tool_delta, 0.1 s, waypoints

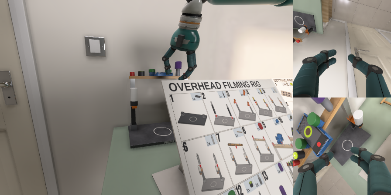R 110 -15 420, -8 88 47, 78 35 -51, 42, tips 0 -30 146, 12 29 147, -12 28 146. L -336 -261 236, -15 91 40, -93 0 -36, 28, tips 0 23 145, 12 -22 147, -12 -22 147. Base. Head -46 11. Camera 271, 0 18 98, 100 0 0

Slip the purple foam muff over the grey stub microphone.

R501514453480487499501t500500500i500500500m500500500 L500500500499500500499t500500500i500500500m500500500 B501501500 E501500
